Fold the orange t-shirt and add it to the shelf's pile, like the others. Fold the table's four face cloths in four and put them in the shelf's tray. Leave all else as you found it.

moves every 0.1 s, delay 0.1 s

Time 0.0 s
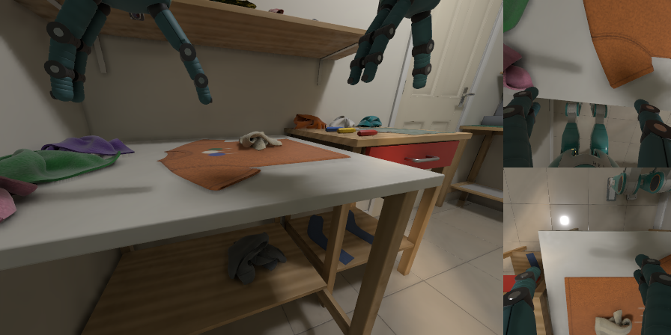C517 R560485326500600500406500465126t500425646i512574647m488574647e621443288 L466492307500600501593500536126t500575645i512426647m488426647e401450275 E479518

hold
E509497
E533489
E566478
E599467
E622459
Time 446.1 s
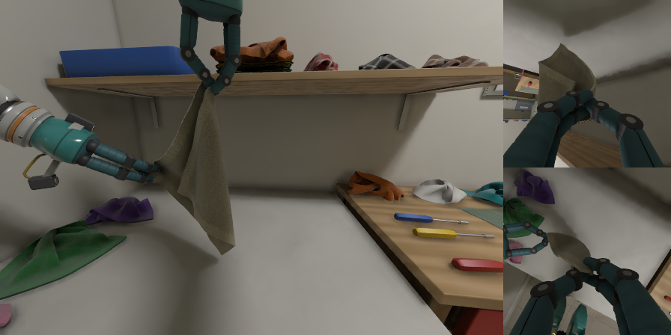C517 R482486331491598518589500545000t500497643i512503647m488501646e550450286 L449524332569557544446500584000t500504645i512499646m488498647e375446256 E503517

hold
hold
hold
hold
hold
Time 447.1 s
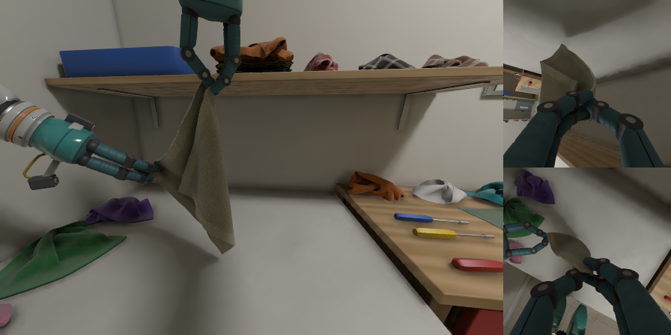C517 R482486331491598518589500545000t500497644i512502646m488500646e550450286 L449524332569557544446500584000t500504645i512499646m488498647e375446256 E503517

hold
hold
hold
hold
hold
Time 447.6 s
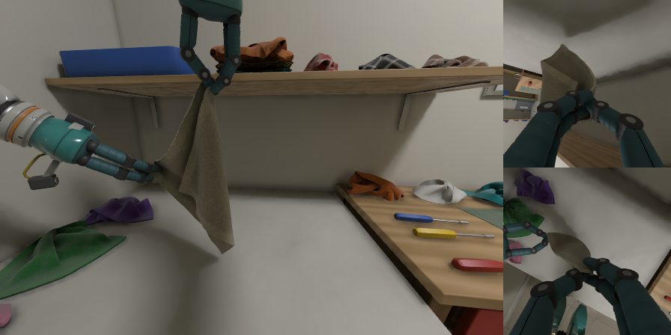C517 R482486331491598518589500545000t500497644i512502646m488500646e550450286 L449524332569557544446500584000t500504645i512499646m488498647e375446256 E503517

hold
hold
hold
hold
hold
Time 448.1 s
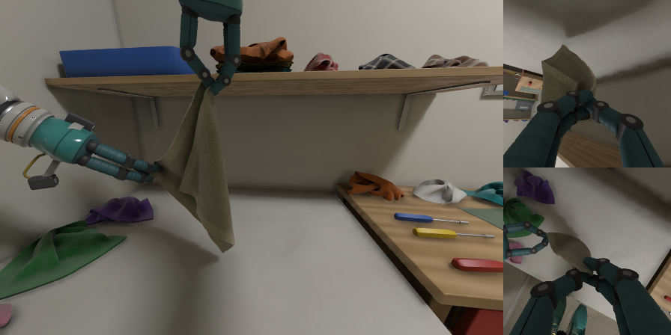C517 R482486331491598518589500545000t500497644i512503646m488501646e550450286 L449524332569557544446500584000t500504645i512499646m488498647e375446256 E503517

hold
hold
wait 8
R501501501500497500500 L498498501500502502500
R501502502500494499500 L495496502499504504500
R501504503501491499500 L493494504499506507500
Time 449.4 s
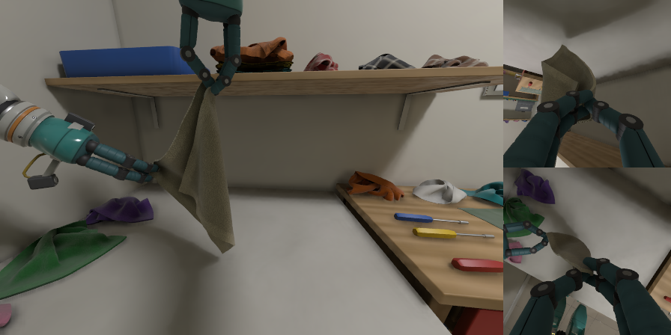C517 R482486331490598518588500548000t500497644i512503646m488501646e551451286 L448523332569559543448500585000t500505645i512500646m488498647e376444257 E503517

R501506505501489499500 L490493506499507509500e512483506
R502507506501488499500 L489492507498507510500e512485506
R502508506501487499500 L489492508498508511500e512487507
R502510506501486499500 L490493508498508511500e512489508
R502511507501486498500 L490493508497508511500e512490508
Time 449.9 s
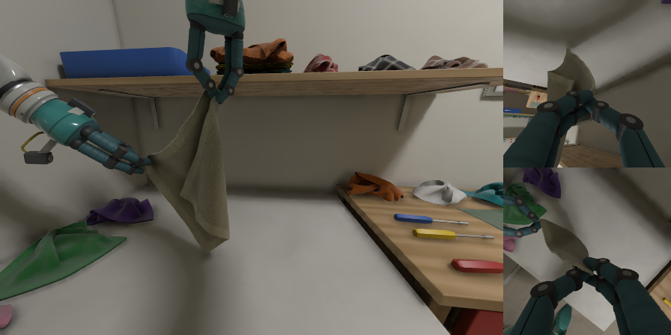C517 R483492330488598517575498566000t500497643i512502647m488501646e552456282 L443522332562571532461494592000t500504645i512500646m488498647e383439256 E503517

R502509507501486498500 L491491509498508511500e512491508
R502510507501486499500 L491492509498508511500e512494509
R502511508501486499500 L492493509498508511500e511496509
R502510508501486499500 L494493509499508511500e510498509
R502513508502487499500 L494496508500508511500e509500509
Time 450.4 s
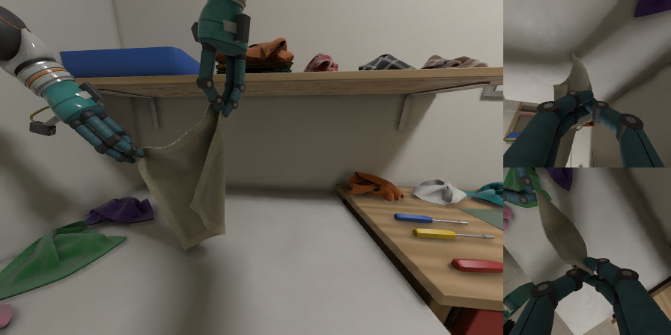C517 R485498334486598516555495583000t500497643i512503647m488501646e552459283 L438518336550584520476491597000t500504645i512500645m488498647e389436261 E503517

R501511508503487499500 L494493509501507511500e508499507
R502513509503486498500 L495494509501507511500e508500507
R503515509502486498500 L495496510501508510500e509502509
R502514510502486499500 L495494511501508510500e509502509
R502515510503487499500 L496495510501507511500e509502509
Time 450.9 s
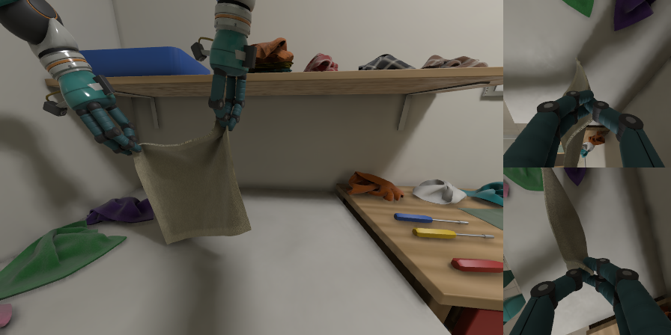C517 R485503343484597516532490594000t500497643i512503647m488500646e551461287 L434513345535593515493486599000t500504645i512500645m488498647e393434269 E503517

R502516509503488499500 L497497510501507510500e509503509
R502512509502489499500 L498495510502506509500e509501507
R502510508502490499500 L498496508501505507500e510499506
R501508505501493499500 L499498505501504505500
R500506502500496499500
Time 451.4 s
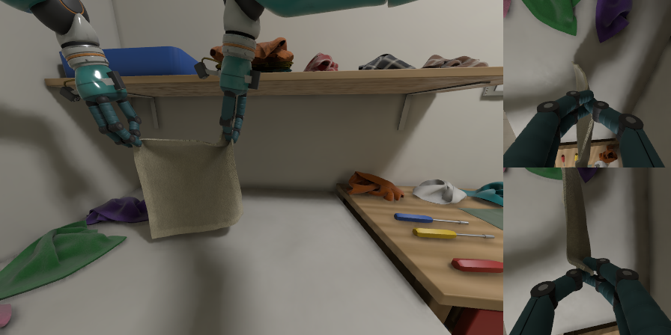C517 R485510348482597517512485598000t500497643i512503647m488501646e550464288 L432511350521597514506484599000t500504645i512500645m488498647e398434273 E503517

hold
R500500500501500500500
hold
hold
hold
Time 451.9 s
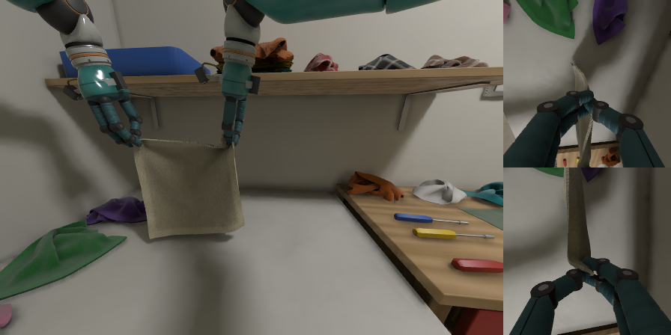C517 R485511348483597517510485598000t500497643i512503647m488501646e550465288 L432511350520597514507484598000t500504645i512500645m488498647e398434273 E503517

hold
hold
hold
hold
hold
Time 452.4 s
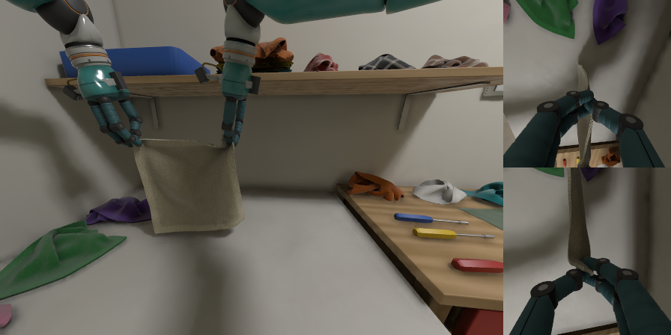C517 R485511348483597517510485598000t500497643i512503647m488500646e550465288 L432511350520597514507484598000t500504645i512500645m488498647e398434273 E503517

hold
hold
hold
hold
hold
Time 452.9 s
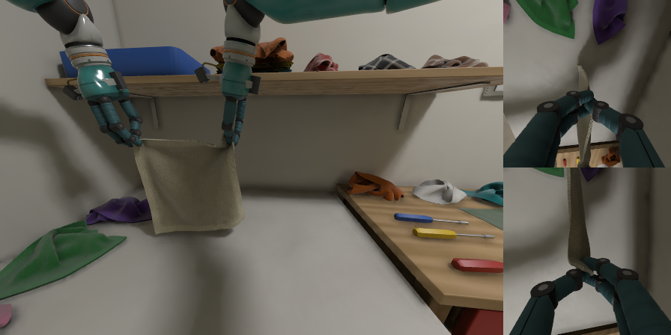C517 R485511348483597517510485598000t500497643i512503647m488500646e550465288 L432511350520597514507484598000t500504645i512500645m488498647e398434273 E503517

hold
hold
hold
hold
hold
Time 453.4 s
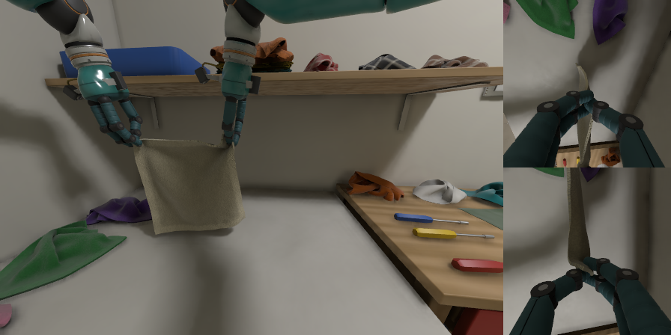C517 R485511348483597517510485598000t500497643i512503647m488500646e550465288 L432511350520597514507484598000t500504645i512500645m488498647e398434273 E503517

hold
hold
hold
hold
hold
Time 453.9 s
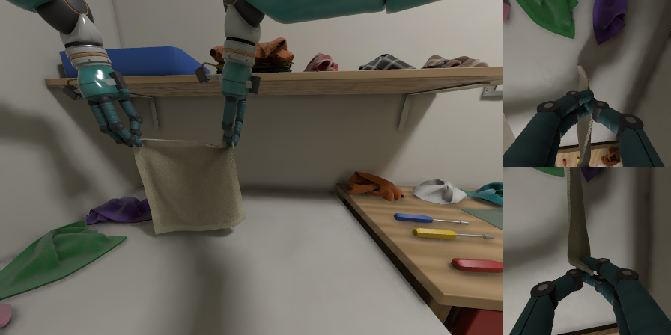C517 R485511348483597517510485598000t500497643i512503647m488500646e550465288 L432511350520597514507484598000t500504645i512500645m488498647e398434273 E503517

R501500502500500502500 L500500502500500501500
R502500504501499505500 L500500504
R502501505501498507500 L500500506501500500500
R502502506502498509500 L500501506502501500500
R503503506503497511500 L499502506502501501500
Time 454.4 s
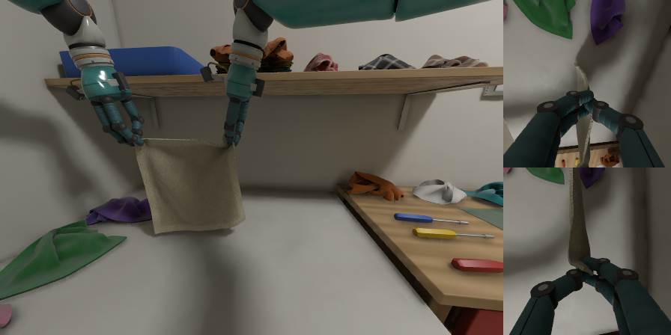C517 R486511350473595518509484598000t500497643i512503647m488500646e555467288 L432511353519597516508483598000t500504645i512500645m488498647e399435274 E503517

R503504505503497511500 L499502506502500501500
R503505505502497511500 L500502505502500500500
R503505504502497512500 L500503504502500500500
R502506502503497512500 L499503503502500501500
R502507502503497512500 L500503502502500501500
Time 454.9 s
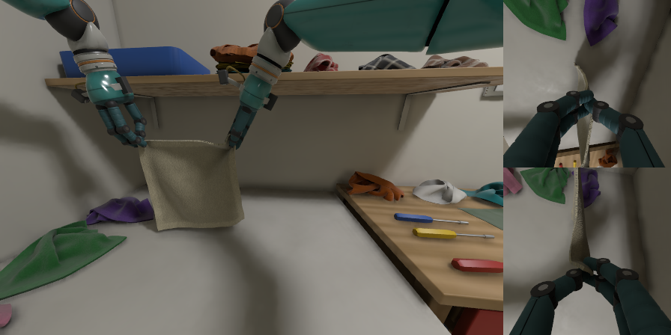C517 R487513352452585520508481598000t500497643i512503647m488500646e567476287 L431513355518597519508479598000t500504645i512500645m488498647e400436275 E503517

R502508501502497511500 L500503501502500500500
R502508501502498511500 L500504500502501500500
R501508501503498511500 L500504500502501500500
R501509500503498509500 L500505500503500500500
R501509498503498505500 L499507498
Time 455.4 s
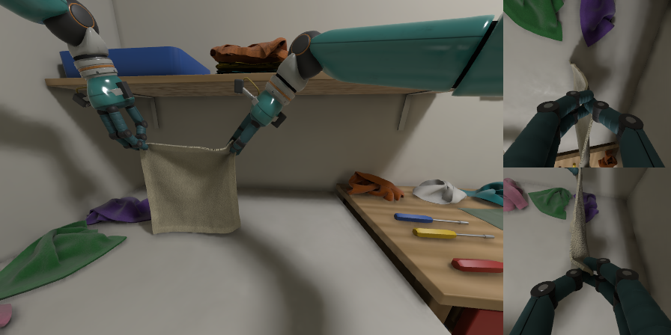C517 R487517353435573522508478597000t500497643i512503647m488500646e574487285 L431515356518596523508475597000t500504645i512500645m488498647e399436275 E503517

R500511496502499502500 L499509497502500500500
R499513494502500501500 L499512495503500500500
R499515493503500500500e508507496 L500514492503500500500e489506495
R500516492 L500515491503500500500
R500517491502500500500 L499517490
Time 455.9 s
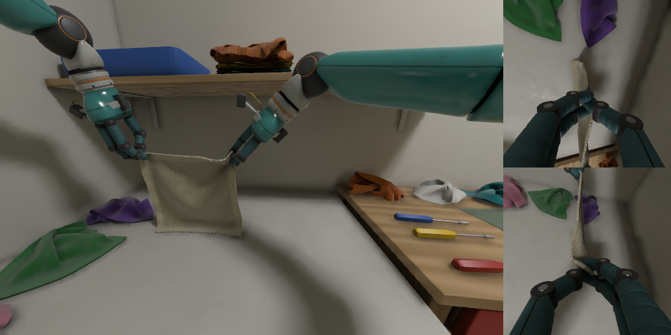C517 R488526346434571525508474596000t500497643i512503647m488500646e579494278 L432523349518594528508470595000t500504645i512500645m488498647e395440268 E503517

R499518489503500500500 L500518489502500500500
R500517489503500500500 L500517489503500500500e491504495
R500515489502500500500 L499516489503500500500e489507494
R499515489502499499500 L499516489502500500500e491506495
R499514489502499499500 L499513490e492505496
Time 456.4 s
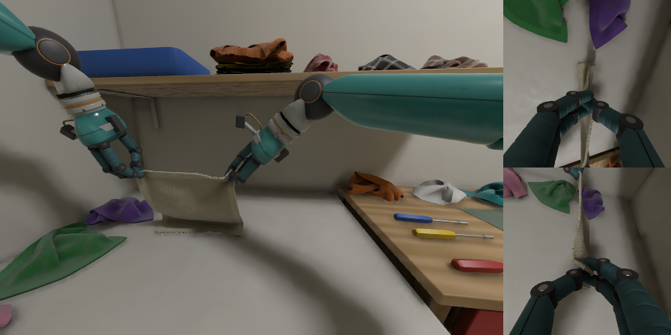C517 R488535340434570528507469595000t500497644i512503647m488500646e583500275 L432533343518593532508466594000t500504645i512500645m488498647e391442266 E503517

R500514490501500500500 L499514489501501500500e491508496
R500512490 L500512489e493506496
R499510489 L500509490
R499513488 L499512489
R499513489 L499513488e494505497
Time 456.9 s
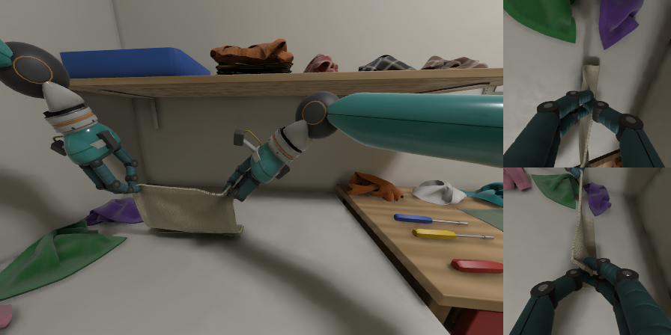C517 R487543334434570528508469595000t500497644i512503647m488500646e586505272 L431540337519593533509465593000t500504645i512500645m488498647e388445264 E503517

R500510490 L499511489e492507496
R500511488 L499511488e493506496
R499510488 L500510487e496503497
R499510488 L500510487e496502497
R499511487 L499511487e494506496
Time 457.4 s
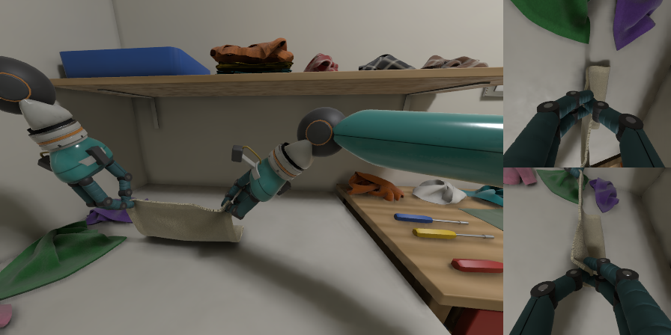C517 R487548327434570529508468595000t500497644i512503647m488500646e588508269 L431545330519593533509465593000t500504645i512500645m488498647e385447262 E503517

R499511487 L499511487e491508494
R499509486 L499508487e493506495
R500512485 L499510486
R499509486 L500509486500500500500
R499508486 L500508486
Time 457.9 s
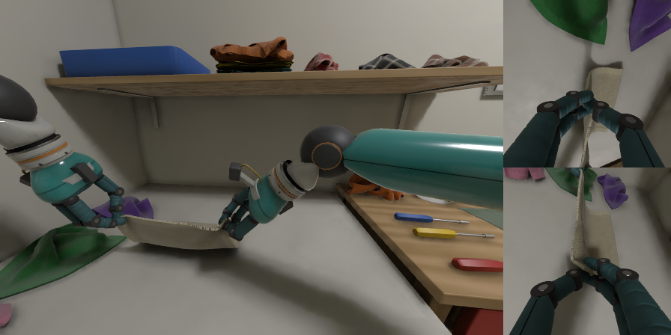C517 R486551324434570529508469595000t500497644i512503647m488500646e590510270 L430548327519593533509465593000t500504645i512500645m488498647e380448264 E503517

R499510485 L499509485
R499509485 L499509485
R499509485 L499509484
R500508485 L499508484
R500508485 L499507485
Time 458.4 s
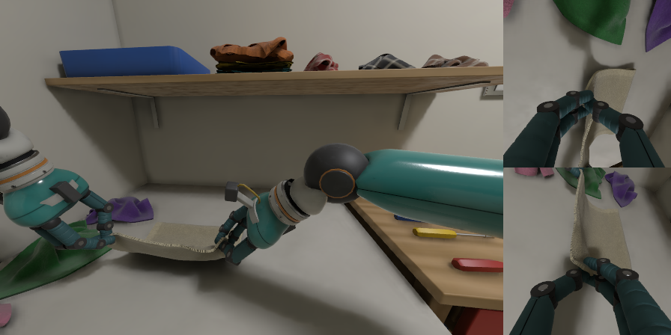C517 R485556316434570529508469595000t500497644i512503647m488500646e592515266 L429553318519593533508465593000t500504645i512500645m488498647e377450261 E503517

R499507486e503503495 L499506487
R499505489e502502496 L500505489
R499503492 L500504492
L500502496
hold
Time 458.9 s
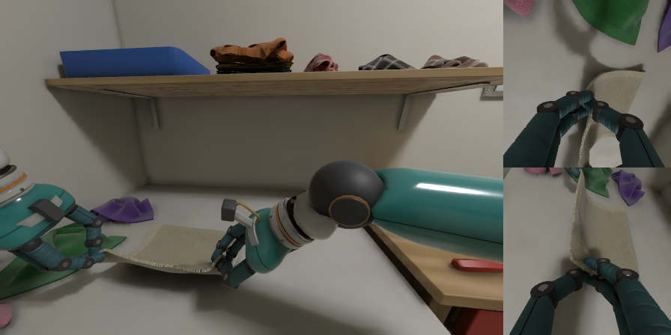C517 R486561306434570529508469595000t500497644i512503647m488500646e594519260 L430558309519593533509465593000t500504645i512500645m488498647e376454255 E503517

R500499500
L500500500
hold
R501497502 L500496502
R501492505 L500492505
R501487508 L500488508499500500500e499498497
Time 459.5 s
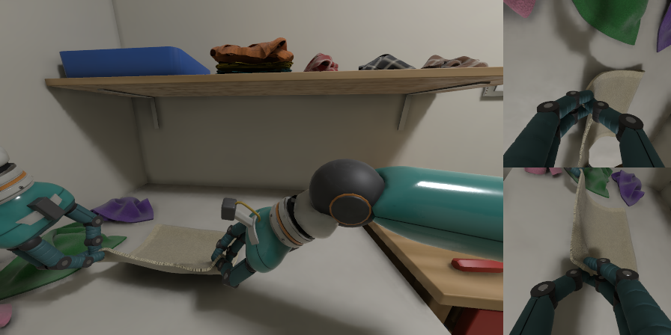C517 R485557311434570529508468595000t500497644i512503647m488500646e593516265 L429554314519593533508465593000t500504645i512500645m488498647e375451259 E503517

R501485510 L500485510
R500482512 L500483511
R501482513499500500500 L501482512
R501481514 L501481514500500500500
R501481513 L501482514499500500500
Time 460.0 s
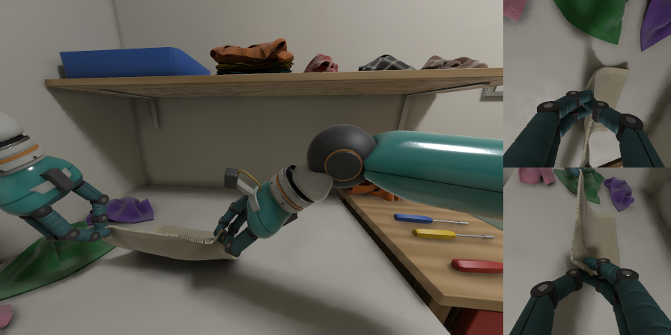C517 R487550314434570528508469595000t500497644i512503647m488500646e593512265 L430547317519593532508466594000t500504645i512500645m488498647e377450254 E503517

R501481514499500500500 L500483514
R501481514 L500482514
R501483514 L501482514
R501483514 L501483514499500500500
R501482515 L501483515
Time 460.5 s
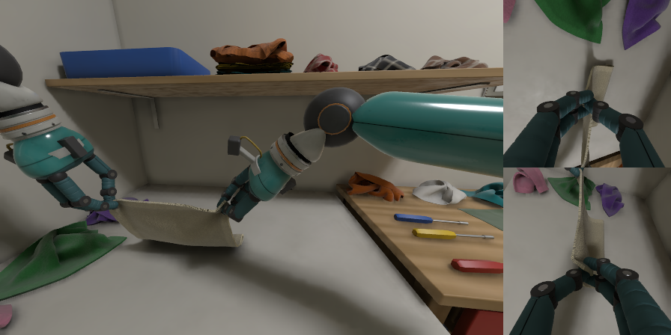C517 R487540321435571527508470595000t500497644i512503647m488500646e591506269 L431537324519594530508468594000t500504645i512500645m488498647e378448255 E503517

R501482515499500500500 L501483516
R501483515 L500483515
R501484515 L500484515499500500500e507494506
R501484516 L501484516
R501484516499500500500 L501484516
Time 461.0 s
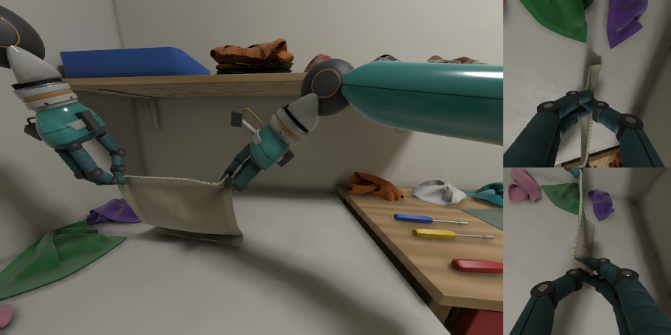C517 R488531330435571526507471596000t500497644i512503647m488500646e588500273 L431528333519594528508470595000t500504645i512500645m488498647e382445258 E503517

R501483516 L501484516
R501484516 L501485517499500500500
R501485517499500501500 L501485517
R501485517 L501485517
R501485517 L501485518
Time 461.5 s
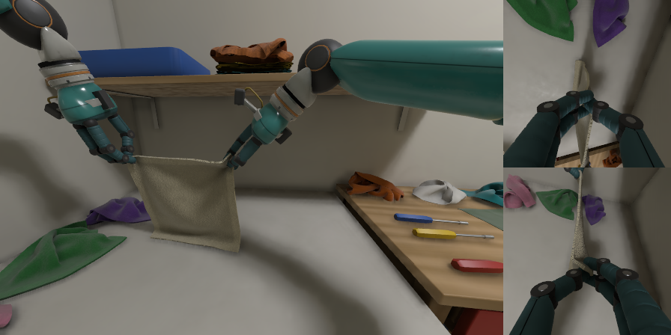C517 R488522339434571525507473596000t500497644i512503647m488500646e583494277 L432520342519594527508471595000t500504645i512500645m488498647e386444262 E503517

R501485517 L501486517499500500500
R501486517499500500500 L500487517
R501487516 L500488516
R501490512 L501490513
R500494508 L501493509500500501500
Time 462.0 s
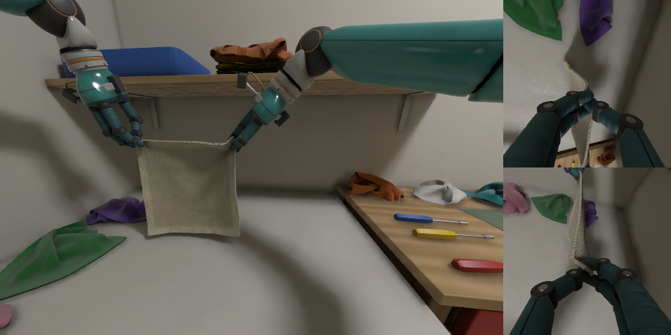C517 R488515347434571524507474596000t500497644i512503647m488500646e577489280 L432513350519595526508472596000t500504645i512500645m488498647e391444267 E503517

R501497505
L500499501
R500499500
hold
hold
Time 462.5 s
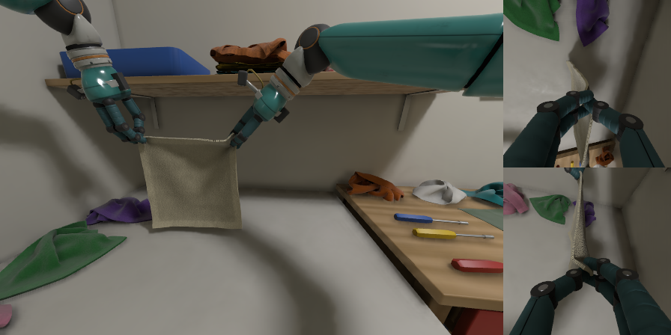C517 R489514349434571524507474596000t500497644i512503647m488500646e576488280 L432512351518595526508472596000t500504645i512500645m488498647e392444268 E503517

hold
hold
hold
hold
hold
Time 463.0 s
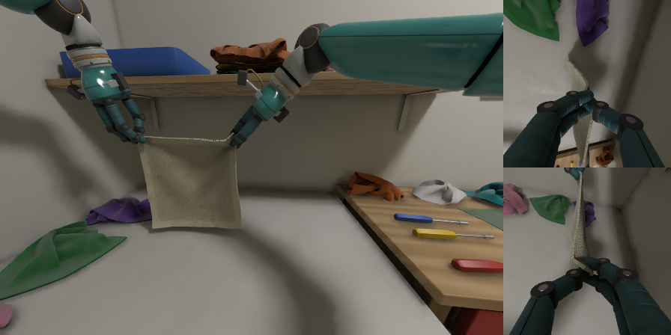C517 R489514349434571524507474596000t500497644i512503647m488500646e576488280 L432512351518595526508472596000t500504645i512500645m488498647e392444268 E503517

hold
hold
hold
hold
hold
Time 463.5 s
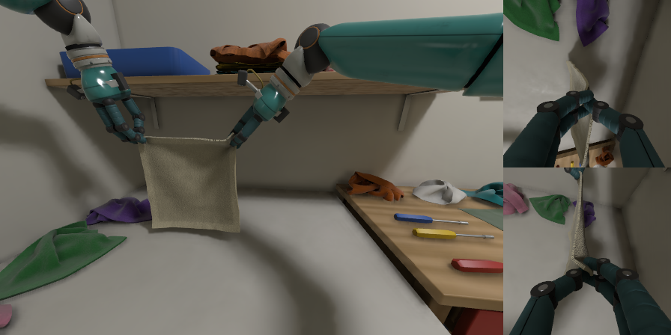C517 R489514349434571524507474596000t500497644i512503647m488500646e576488280 L432512351518595526508472596000t500504645i512500645m488498647e392444268 E503517

hold
hold
hold
hold
hold
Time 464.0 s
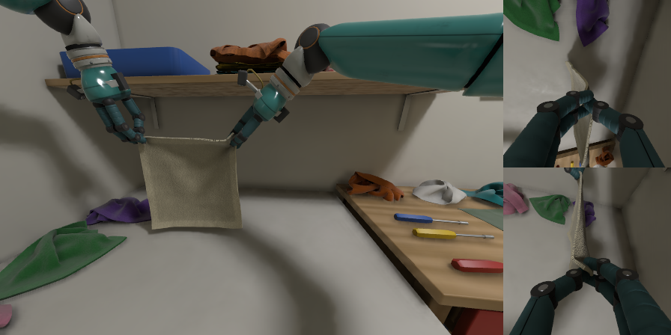C517 R489514349434571524507474596000t500497644i512503647m488500646e576488280 L432512351518595526508472596000t500504645i512500645m488498647e392444268 E503517

hold
hold
hold
hold
hold
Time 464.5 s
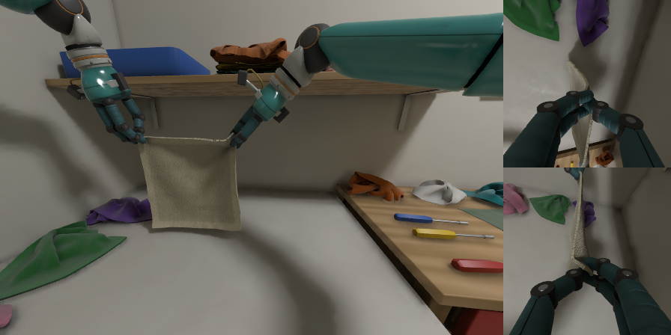C517 R489514349434571524507474596000t500497644i512503647m488500646e576488280 L432512351518595526508472596000t500504645i512500645m488498647e392444268 E503517

hold
hold
hold
hold
hold
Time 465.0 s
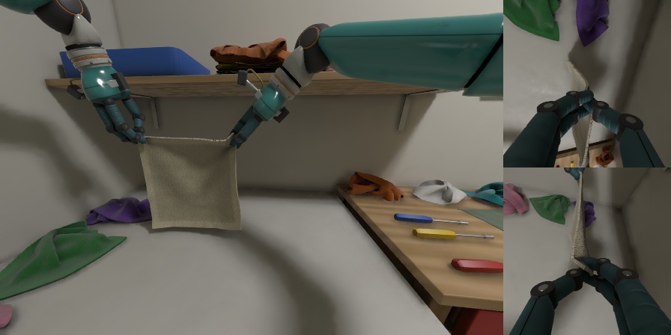C517 R489514349434571524507474596000t500497644i512503647m488500646e576488280 L432512351518595526508472596000t500504645i512500645m488498647e392444268 E503517

hold
hold
R502499496499500500500e506497500 L502498496
R505497492 L505496492499500500500
R508495488499500500500 L507495488
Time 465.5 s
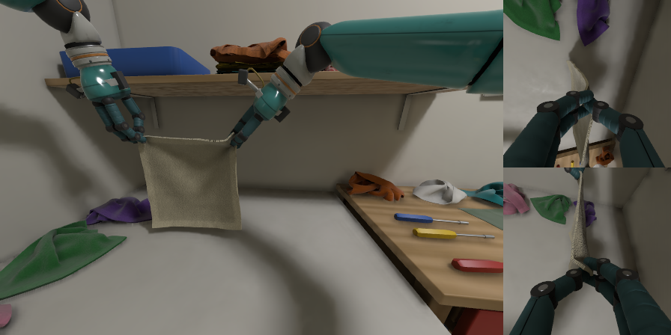C517 R489512351434572523507475597000t500497644i512503647m488500646e578485284 L432509354518595526508473596000t500504645i512500645m488498647e391442272 E503517

R510494485498500500500 L509493485499501500500e498491494
R510494482 L511494483498501500500e498490493
R510495481498500501500 L511494482498500500500e497491492
R510497481 L510496480498500500500
R509495481498500500500 L509494481498500500500
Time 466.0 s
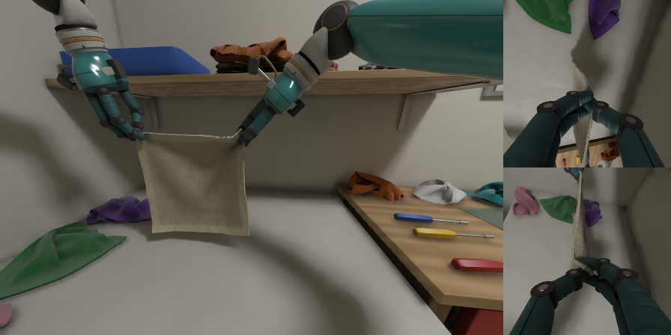C517 R494508342434572522507477597000t500497643i512503647m488500646e588485281 L438506344518596523508475596000t500504645i512500645m488498647e389437267 E503517

R507497480497500500500 L507497480
R505498480 L506497480498500500500
R503498480498500500500 L504498480498501500500
R502499480498500500500 L502499480498501500500
R500500480498500501500 L500500480498500500500
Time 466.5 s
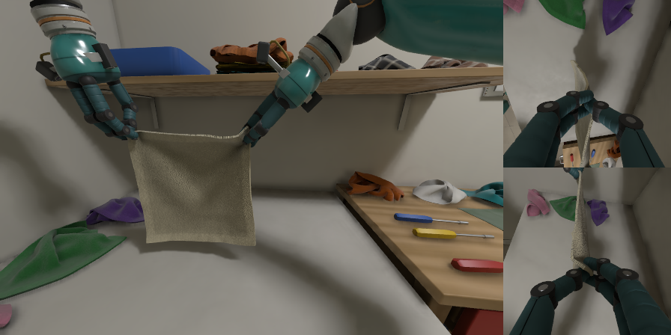C517 R498509326434573519508481598000t500497643i512503647m488500646e595488273 L441507329518596520509478597000t500504645i512500645m488498647e386437259 E503517

R499501480498500501500 L499501480498500500500
R498501480498499500500 L499501480498500500500
R498502480497499500500 L499502480498500500500
R499504479497500500500 L499503479498500500500
R499505479498500500500 L499504479498500500500
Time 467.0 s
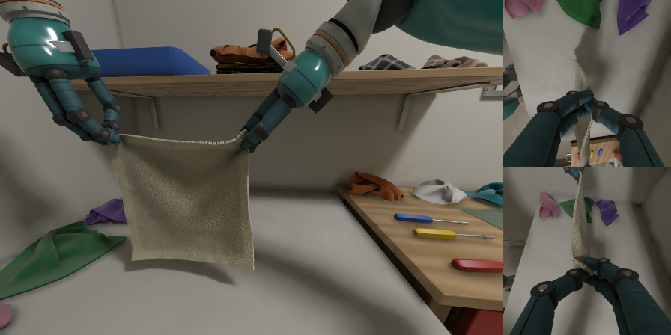C517 R497510315434573516508485599000t500497643i512503647m488500646e599489271 L441508318518597517508481598000t500504645i512500645m488498647e382437253 E503517

R499505479498500500500 L499504479498500500500e493498489
R499505479498500500500e507500495 L500505479498501500500e494498490
R499506480498500500500 L499506480498501500500
R498505482 L499505482498500500500
R498507485498500500500 L499506485
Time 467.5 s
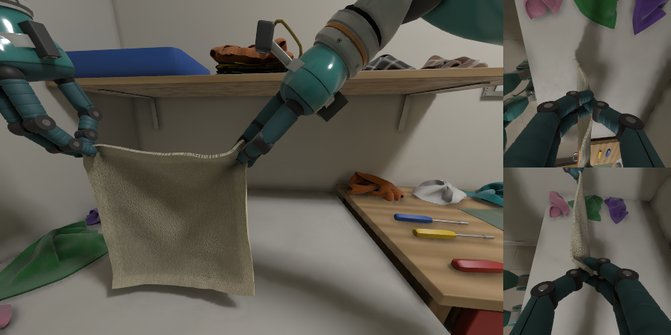C517 R497514304434574514508488599000t500497643i512503647m488500646e602491268 L440511307518597514509484598000t500504645i512500645m488498647e378437247 E503517

R499504489 L500504489499500500500
L500502494
hold
R500500500
hold
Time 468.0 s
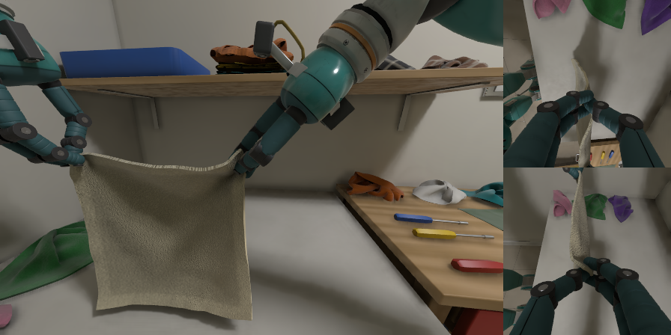C517 R497515301434574513508489599000t500497643i512503647m488500646e603491268 L440512304518597513509485599000t500504645i512500645m488498647e377438246 E503517

hold
hold
hold
hold
hold
